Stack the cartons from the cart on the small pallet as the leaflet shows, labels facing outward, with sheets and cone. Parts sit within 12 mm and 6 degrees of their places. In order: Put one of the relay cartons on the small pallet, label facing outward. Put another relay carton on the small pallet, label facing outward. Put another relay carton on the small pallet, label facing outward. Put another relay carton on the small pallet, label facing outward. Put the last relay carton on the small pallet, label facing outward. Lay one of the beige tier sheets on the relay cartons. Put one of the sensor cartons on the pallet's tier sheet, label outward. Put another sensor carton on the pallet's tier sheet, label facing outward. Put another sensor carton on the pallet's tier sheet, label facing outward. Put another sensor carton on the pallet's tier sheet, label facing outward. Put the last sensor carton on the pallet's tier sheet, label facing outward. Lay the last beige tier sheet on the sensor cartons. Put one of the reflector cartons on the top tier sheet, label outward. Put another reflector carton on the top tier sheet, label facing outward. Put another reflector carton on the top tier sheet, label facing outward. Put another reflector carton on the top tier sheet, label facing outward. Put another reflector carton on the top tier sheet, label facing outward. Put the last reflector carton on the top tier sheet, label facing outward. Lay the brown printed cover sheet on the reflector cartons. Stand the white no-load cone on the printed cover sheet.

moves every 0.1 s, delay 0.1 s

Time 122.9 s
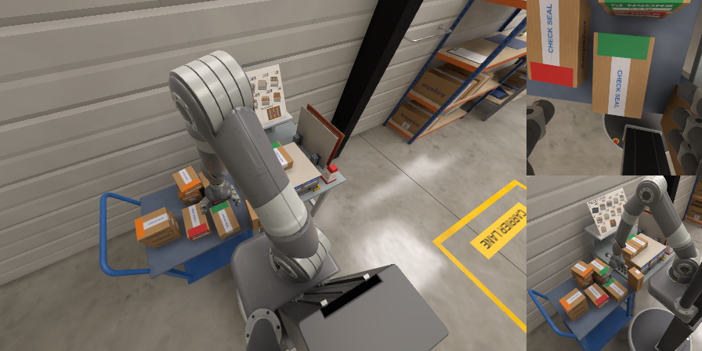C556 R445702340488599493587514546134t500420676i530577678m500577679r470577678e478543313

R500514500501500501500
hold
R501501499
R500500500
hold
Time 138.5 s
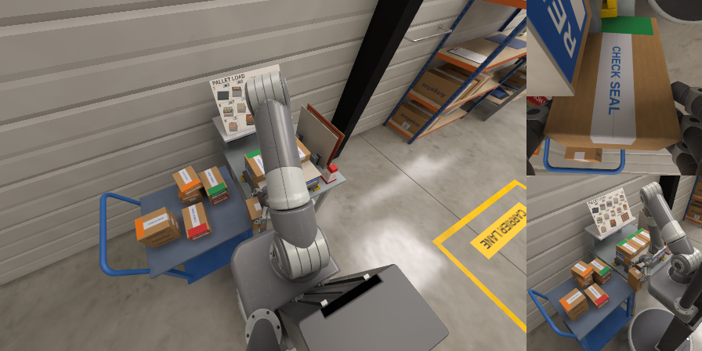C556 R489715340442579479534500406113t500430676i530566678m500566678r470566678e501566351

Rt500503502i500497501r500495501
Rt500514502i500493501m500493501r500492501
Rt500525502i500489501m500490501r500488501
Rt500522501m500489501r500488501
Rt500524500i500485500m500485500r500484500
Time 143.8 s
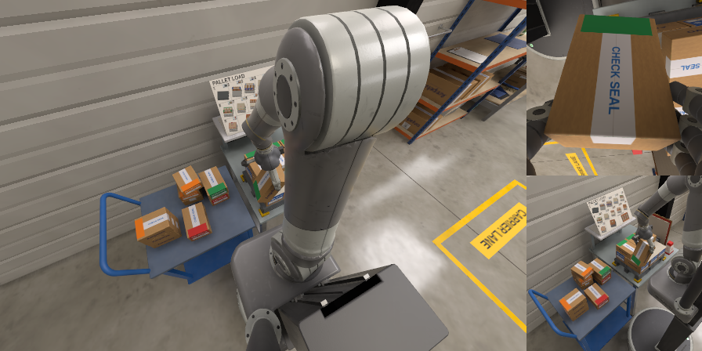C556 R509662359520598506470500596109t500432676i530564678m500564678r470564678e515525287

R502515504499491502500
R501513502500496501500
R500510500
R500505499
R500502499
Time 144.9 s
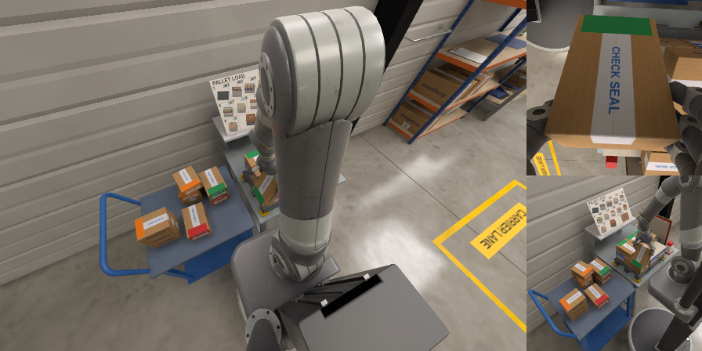C556 R510671361516598508454500589109t500432676i530564678m500564678r470564678e511526295

R504500503498500503500
R507503504497500506500
R510505505496500509500
R515507507494500511500
R518508508493500514500
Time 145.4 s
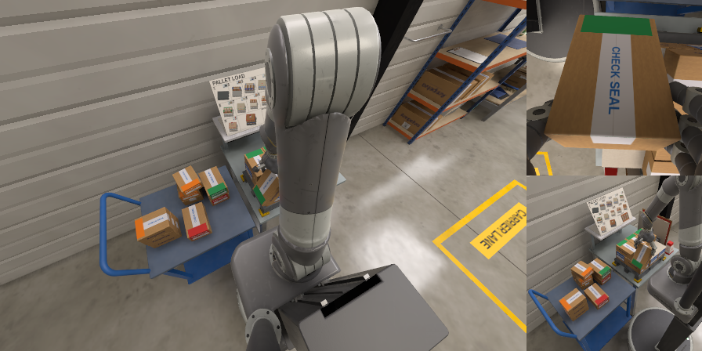C556 R514674363506600503454500589109t500432676i530564678m500564678r470564678e512527299

R519509510492500515500
R519509510492500516500
R519510510492500516500
R519512510492500516500
R518513509492501516500
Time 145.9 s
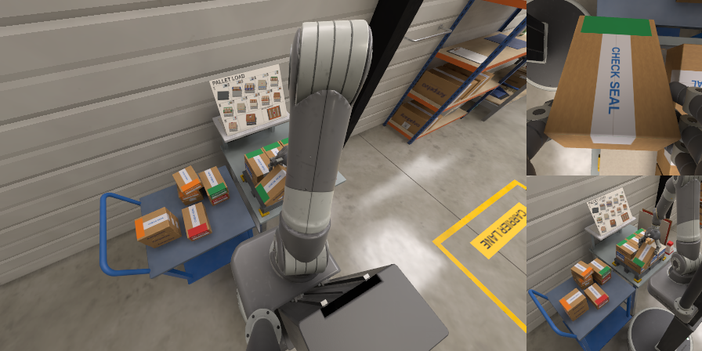C556 R523680368479597488454501589109t500432676i530564678m500564678r470564678e521533316

R517514508492501516500
R516516508492500516500
R514517507493500517500
R512518506493501516500
R511518505492501515500
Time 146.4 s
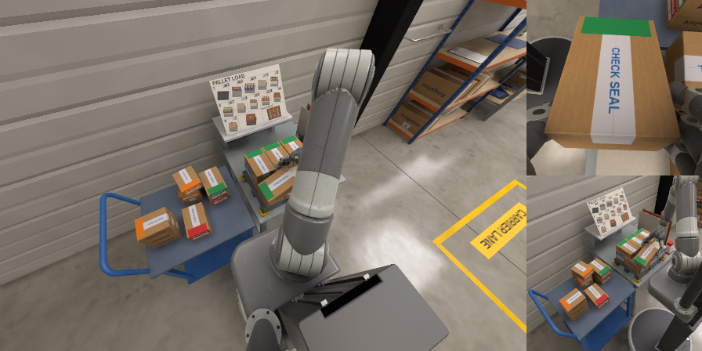C556 R531689372452584475454500589109t500432676i530564678m500564678r470564678e537548336

R509517504492501514500
R507517503493501513500t500522500
R505515502495500511500
R504512501496500509500
R503510501496500508500
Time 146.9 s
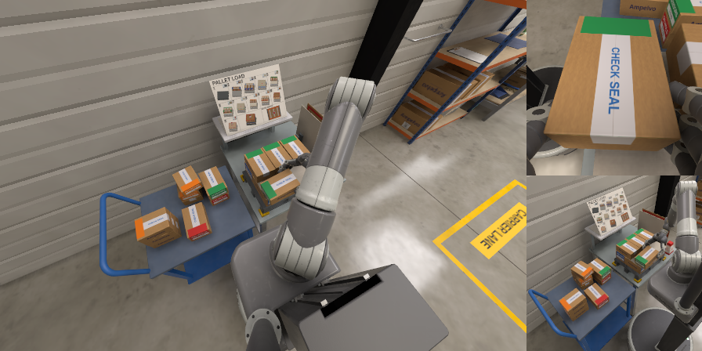C556 R534698374434568466454500589109t500432676i530564678m500564678r470564678e552568349

R502508501497501506500
R502505501498501504500
R501502500498500503500
R500501499
R500500500
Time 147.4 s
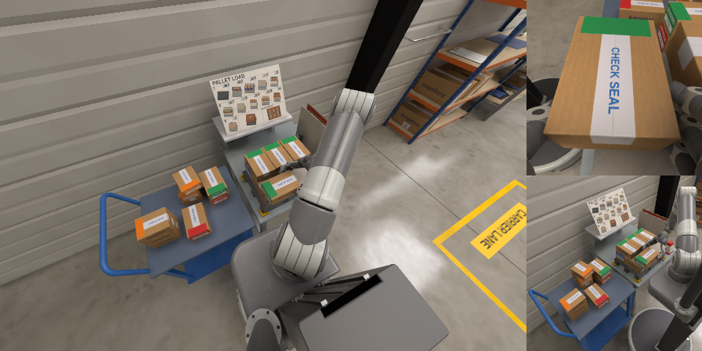C556 R535702374429560464454500589109t500432676i530564678m500564678r470563678e558577352

hold
hold
R500501500500500500500t500511501i500493501m500493501r500492501
Rt500501500i500500501m500500501r500500501
Rt500499500i500502500m500502500r500502500
R499500500t500498500i500502500m500502500r500503500
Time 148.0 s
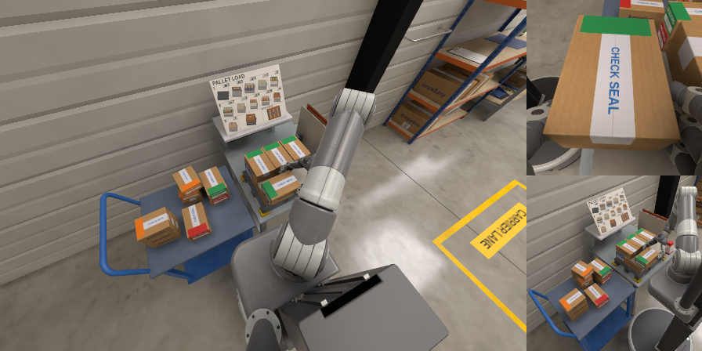C556 R536702374429561464454499589111t500430676i530565679m500565678r470564678e558577352

Rt500497501i500503500m500503500r500504500
Rt500494500i500507500m500507500r500509500
Ri500506500r500509500
Rt500498500r500508500
Rt500501500
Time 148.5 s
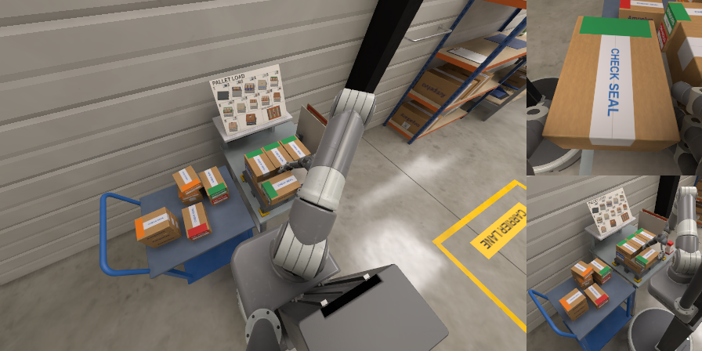C556 R535702374429560464454499589124t500424676i530571679m500571678r470572678e558577352

hold
R500499500500500499500
R499498499502501498500r500500499
R496496498504501497500r500499500
R494493495507501495500r500497500
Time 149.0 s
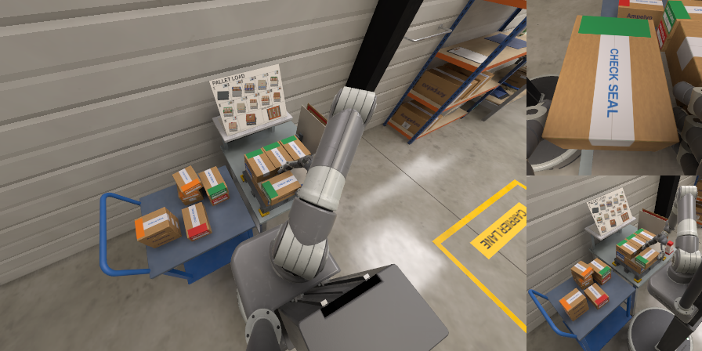C556 R535701374430563466455498589124t500425676i530572679m500573678r470575678e558576351

R492491494511503492500t500496500i500504499m500504499r500502500
R490489493514504490500m500504500r500502500
R489489492515504490500e479458474
R489490492515505489500
R489491492515506489500i500501500
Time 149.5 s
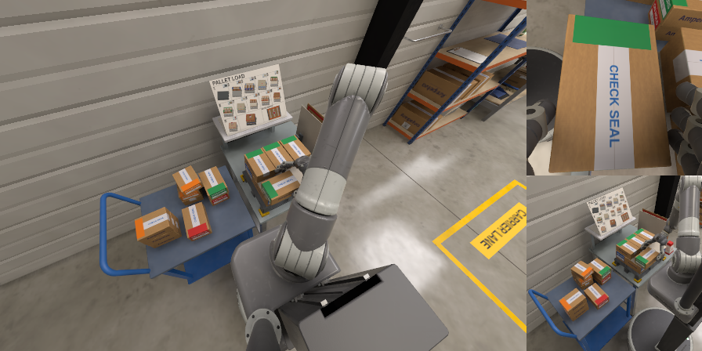C556 R530697371440579486459484590132t500422676i530576678m500577678r470576678e550558341

R489491492515507489500
R490493492514506490500
R491495493512506491500
R493497494509505492500
R496498496506503495500
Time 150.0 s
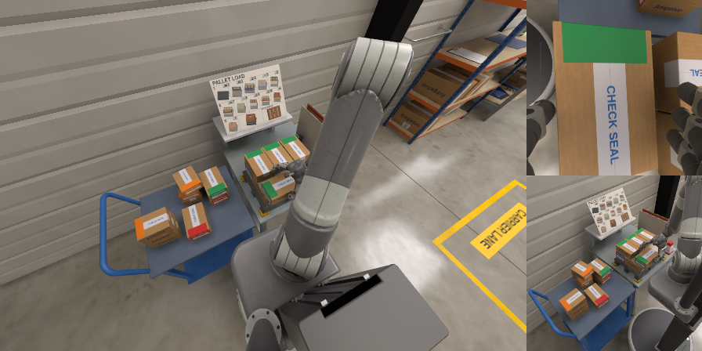C556 R525694368456589514466469589133t500421676i530577678m500577678r470576678e543541325

R496498501503502497500
R495499507
R493500512
R492500515
R491500516t500503501
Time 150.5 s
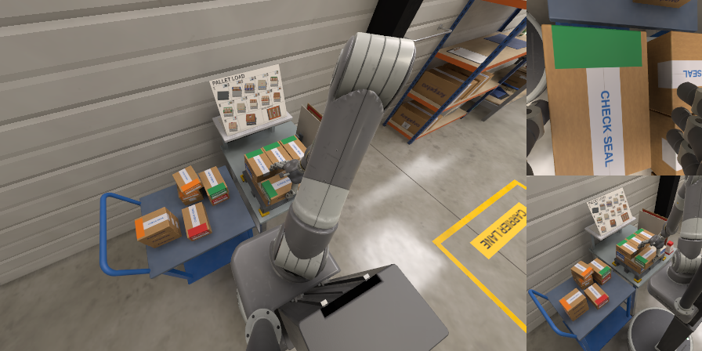C556 R522693371460590518467467588135t500418675i530577678m500577678r470576678e541539323

R492500514t500504501
R493500512t500505501
R495500509
R497500506t500506502
R499500503
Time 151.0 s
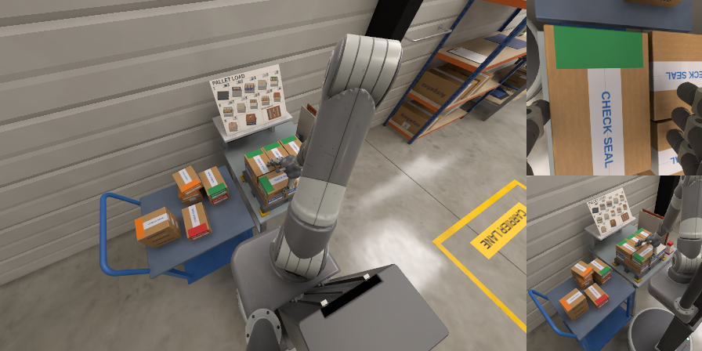C556 R519693376460590518466467588135t500419675i530577678m500577678r470576678e538540325

Rt500506502
R500500499
hold
Rt500505501
R500500500
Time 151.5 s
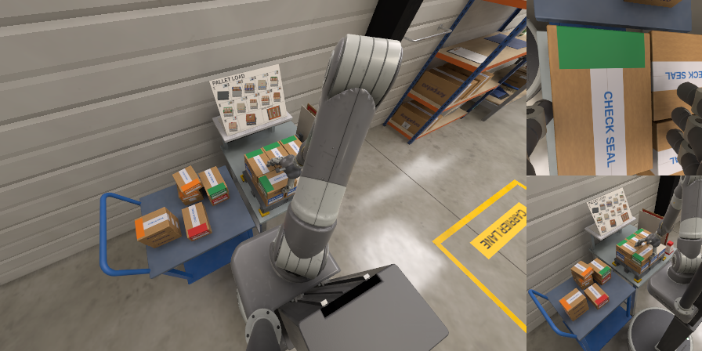C556 R519693376460590518466467588132t500422676i530577678m500577678r470576678e538540325

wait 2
R500494501t500502500i500501500m500501500r500501500
R500488501
R498478500501501500500r500501500
R495471500500502500500t500501501
R486472501499506499500
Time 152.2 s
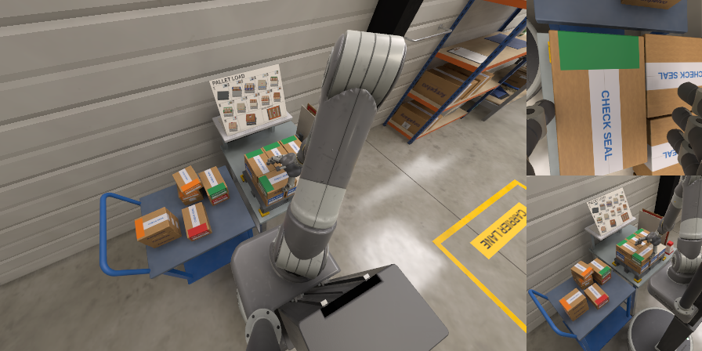C556 R519688376460590519467466588133t500422676i530577678m500578678r470577678e536537321

R476479502498511498500t500499500
R465488503497515497500t500498499
R459495504496518496500
R458500503496518496500
R463502503497516497500t500499500
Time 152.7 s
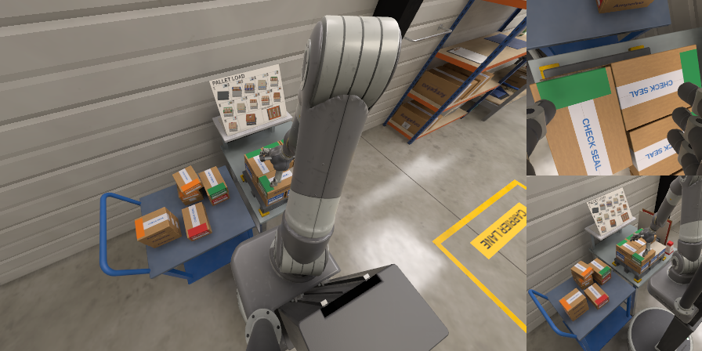C556 R505678378469592523487472595133t500421676i530578678m500578678r470577678e523531310

R469502503497515498500
R470502503497514499500
R469503503497514498500e475503501
R468505503496514498500e472505503
R466507503496515499500e468507504
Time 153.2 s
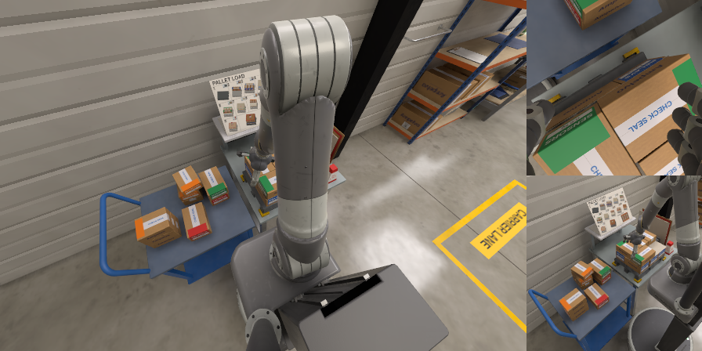C556 R487680380480595524513478597134t500420676i530578678m500578678r470577678e509531310

R466508504496515499500e466509503
R465509504496516498500e464511503
R460512504495518499500e460515504
R455515504495520499500e455519504
R450517505494523499500
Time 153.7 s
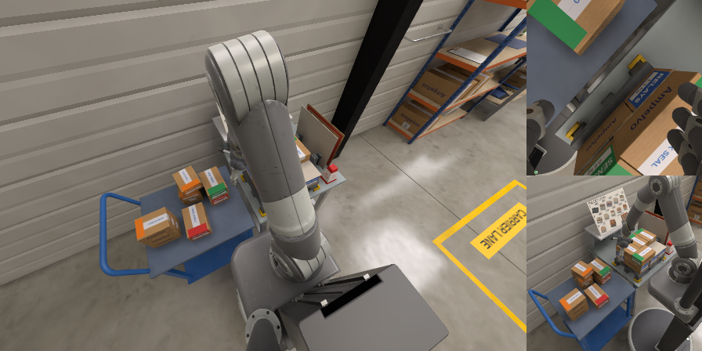C556 R467685382489597520542486590134t500420676i530578678m500578678r470577678e490537313

R442519506493526500500
R439522506493527501500
R443522506494525502500
R454520505495520502500
R467517504497515502500
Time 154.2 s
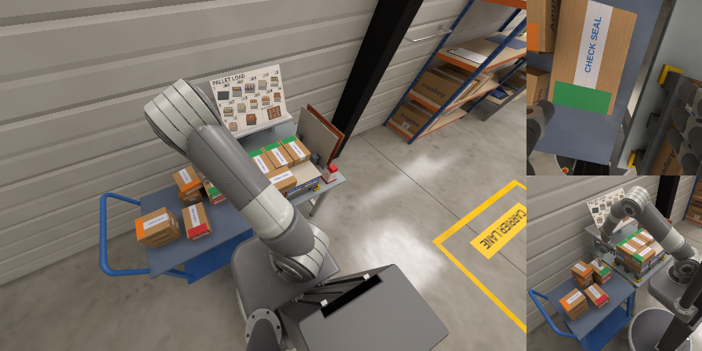C556 R437696385496599510579496562134t500420676i530578678m500578678r470577678e462555313

R480514503498509502500
R492509501499504502500
R498504500
hold
R501500500
